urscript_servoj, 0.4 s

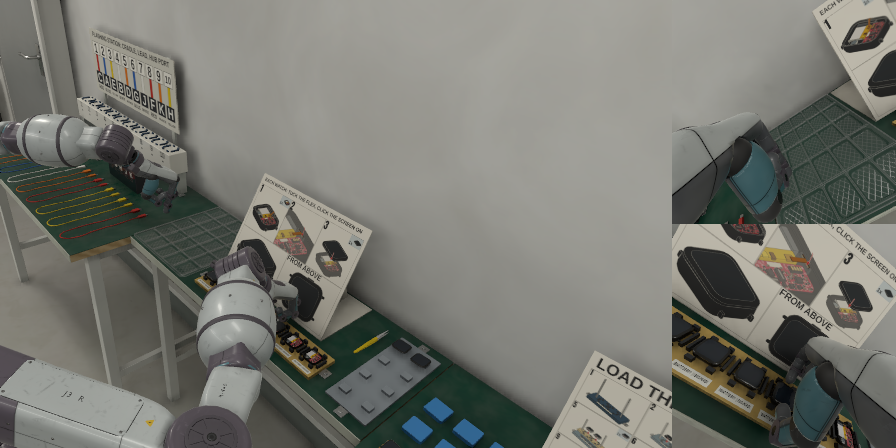R joints 105 46 -77 112 45 -73 57, 771 -112 20, 0 -3 -100, 98 18 -1, 21, tips 24 29 133, 25 87 135, 8 55 89. L joints 96 82 -59 123 58 -71 56, 668 431 117, 0 0 -100, -98 -21 0, 0, tips 30 -54 100, 26 -60 154, 8 -54 93. Torso joints 291. Base. Camera 302 -979 868, 51 71 -49, 83 -55 8
servoj([1.8355, 0.7943, -1.3507, 1.9466, 0.7829, -1.2763, 0.9899]) # right
rq_move(209) # right
set_thumb([0.024, 0.029, 0.133]) # right
set_index([0.025, 0.087, 0.135]) # right
set_middle([0.008, 0.055, 0.089]) # right
servoj([1.6741, 1.4382, -1.0345, 2.1478, 1.0066, -1.2313, 0.9761]) # left
rq_move(255) # left
set_thumb([0.030, -0.054, 0.100]) # left
set_index([0.026, -0.060, 0.154]) # left
set_middle([0.008, -0.054, 0.093]) # left
set_torso([0.291])
set_base([0.000, 0.000, 0.0000])

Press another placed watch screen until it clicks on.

servoj([1.8396, 0.7946, -1.3472, 1.9489, 0.7880, -1.2816, 0.9884]) # right
rq_move(207) # right
set_index([0.025, 0.088, 0.135]) # right
set_middle([0.008, 0.055, 0.092]) # right
set_thumb([0.030, -0.055, 0.100]) # left
set_index([0.026, -0.059, 0.154]) # left
set_base([0.000, 0.000, 0.0002])
